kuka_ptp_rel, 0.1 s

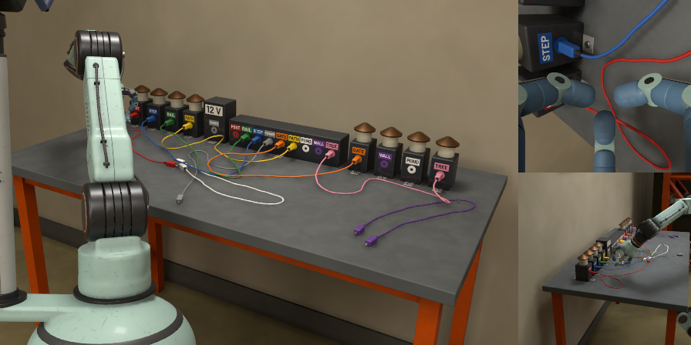R joints -22 25 72 -50 53 -80, 688 116 79, 56 -36 -75, -39 68 -62, 18, tips 0 -17 133, 14 9 133, -15 8 132. Torso joints 17. Base. Camera -1051 -278 582, 93 -1 -37, -1 -100 2

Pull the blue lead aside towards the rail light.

PTP_REL {A1 0.21, A2 -2.08, A3 1.89, A4 2.48, A5 3.18, A6 2.30}
GRIP(17.8)
